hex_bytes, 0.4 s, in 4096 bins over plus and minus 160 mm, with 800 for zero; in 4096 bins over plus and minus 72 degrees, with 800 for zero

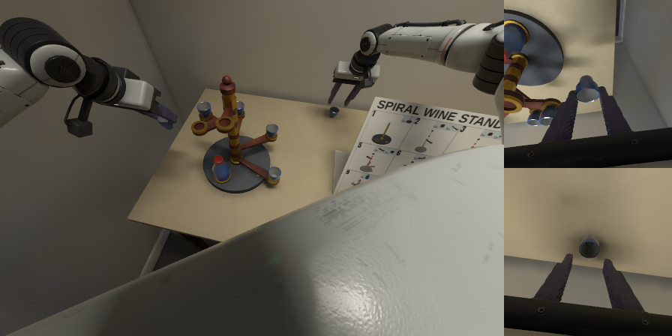R 353 467 625, 7 95 29, -97 0 22, 53. L -238 336 384, 11 85 52, -98 -1 22, 37. Base. Head -23 57. Camera 545, 0 84 54, 100 0 0

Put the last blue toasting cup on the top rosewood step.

80080080080080080095F73D4794F6800800800FFF800800800800800
